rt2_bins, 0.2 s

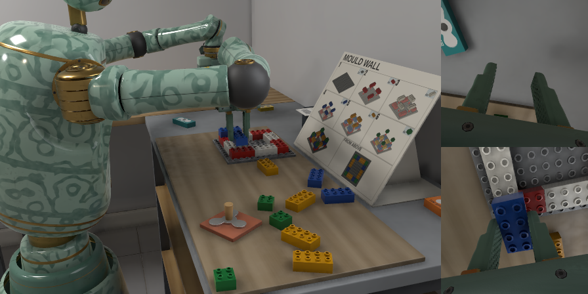R 498 -98 80, 1 0 -100, 99 -11 1, 30. L 575 284 111, 0 -1 -100, 99 -14 1, 41. Base. Camera 63 -1149 459, 32 88 -34, 93 -35 -3

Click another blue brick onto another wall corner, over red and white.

0 126 140 120 128 128 126 252 128 128 128 128 128 128 159 128 128 128
